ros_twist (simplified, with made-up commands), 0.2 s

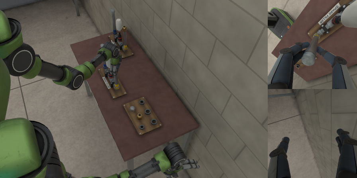R 582 -235 1007, 55 -11 -83, 82 -13 56, 126, tips 0 -75 146, 12 74 147, -12 74 147. L 559 545 956, -13 -11 -98, 73 66 -18, 16, tips 0 18 144, 12 -16 146, -12 -15 146. Base. Camera 214 -511 2129, 26 58 -78, 90 -43 -1

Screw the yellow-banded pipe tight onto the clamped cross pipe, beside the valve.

right_twist: {linear: {x: 0.000, y: 0.000, z: 0.000}, angular: {x: 0.00, y: 0.00, z: 0.00}}
right_gripper: {position: 0.126}
right_thumb: {thumb_x: 0.000, thumb_y: 0.000, thumb_z: 0.000}
right_index: {index_x: 0.000, index_y: 0.000, index_z: 0.000}
right_middle: {middle_x: 0.000, middle_y: 0.000, middle_z: 0.000}
left_twist: {linear: {x: 0.000, y: 0.000, z: 0.000}, angular: {x: 0.00, y: 0.01, z: 0.34}}
left_gripper: {position: 0.004}
left_thumb: {thumb_x: 0.000, thumb_y: 0.094, thumb_z: 0.037}
left_index: {index_x: 0.000, index_y: -0.069, index_z: 0.027}
left_middle: {middle_x: 0.000, middle_y: -0.064, middle_z: 0.025}
cmd_vel: {linear: {x: 0.000, y: 0.000}, angular: {z: 0.00}}
